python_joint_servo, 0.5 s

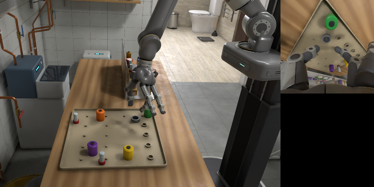R joints 27 45 24 115 -25 17 -113, 591 -3 88, 19 17 -97, -48 88 6, 48, tips 0 -37 176, 30 124 157, 0 35 178, -30 124 157. Torso joints 891. Base. Camera 891 944 677, -28 -84 -47, -96 28 6
arm.servo_j([0.469, 0.780, 0.426, 2.002, -0.434, 0.301, -1.980])
arm.gripper.move(0.048)
arm.move_thumb(0.000, -0.037, 0.176)
arm.move_index(0.030, 0.124, 0.157)
arm.move_middle(0.000, 0.035, 0.178)
arm.move_ring(-0.030, 0.124, 0.157)
torso.move(0.891)
base.move(0.000, 0.000, 0.000)

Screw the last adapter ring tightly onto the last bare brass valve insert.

arm.servo_j([0.723, 0.889, 0.613, 2.047, -0.564, 0.177, -2.241])
